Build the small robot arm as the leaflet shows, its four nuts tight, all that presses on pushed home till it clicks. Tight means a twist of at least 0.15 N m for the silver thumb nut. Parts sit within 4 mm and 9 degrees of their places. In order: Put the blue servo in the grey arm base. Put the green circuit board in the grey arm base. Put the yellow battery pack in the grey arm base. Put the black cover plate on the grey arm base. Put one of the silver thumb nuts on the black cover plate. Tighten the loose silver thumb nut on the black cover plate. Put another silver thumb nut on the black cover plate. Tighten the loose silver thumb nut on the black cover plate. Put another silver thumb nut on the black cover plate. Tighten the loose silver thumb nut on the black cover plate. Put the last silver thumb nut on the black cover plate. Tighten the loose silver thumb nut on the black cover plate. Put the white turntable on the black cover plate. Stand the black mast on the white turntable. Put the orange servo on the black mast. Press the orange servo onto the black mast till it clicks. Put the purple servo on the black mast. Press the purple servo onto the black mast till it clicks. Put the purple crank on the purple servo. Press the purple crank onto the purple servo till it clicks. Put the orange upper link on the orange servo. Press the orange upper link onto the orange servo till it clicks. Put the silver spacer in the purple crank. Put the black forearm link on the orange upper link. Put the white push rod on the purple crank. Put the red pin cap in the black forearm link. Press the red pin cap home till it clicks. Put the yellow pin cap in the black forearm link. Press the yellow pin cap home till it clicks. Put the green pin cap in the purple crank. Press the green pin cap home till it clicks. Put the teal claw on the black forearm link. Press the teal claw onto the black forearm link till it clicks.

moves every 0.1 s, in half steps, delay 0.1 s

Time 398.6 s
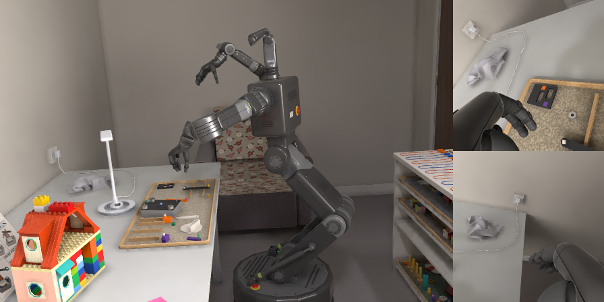C515 R467561867489591460404500528096t515488623i521606624m504606625r487607622l472604602e557562903 L438649747500600499574500432032t515477625i524429625m506430625r490460567l479461560e475585655

L549510577501538499500
L546514574500538500500
L543522568500540500500
L538528561501540499500e466526545
L532540547501538499500
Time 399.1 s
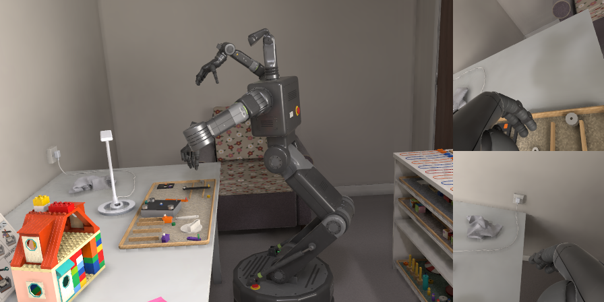C515 R467561867489591460404500528096t515488623i521606624m504606625r487607622l472604602e557562903 L450653766500600499546499411032t515477625i524429625m506430625r490460567l479461560e465595666

L522548535501534501500
L513548518501522501500
L506540506501512499500
L501522499
hold
